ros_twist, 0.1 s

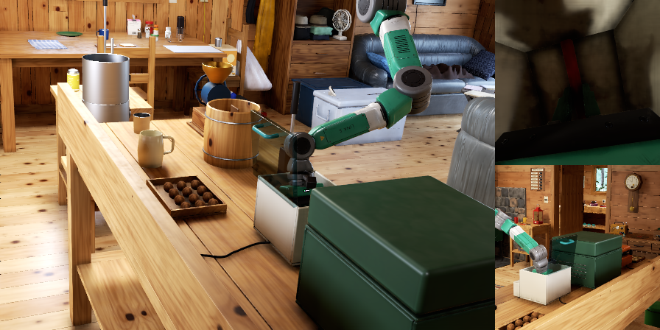R 79 -503 46, 28 -17 -95, -52 -86 0, 19. Base. Camera 709 -1831 751, -49 80 -34, 83 55 8

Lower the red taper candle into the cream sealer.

twist: {linear: {x: -0.001, y: 0.006, z: -0.028}, angular: {x: 0.00, y: 0.00, z: 0.00}}
gripper: {position: 0.001}
cmd_vel: {linear: {x: 0.000, y: 0.000}, angular: {z: 0.00}}
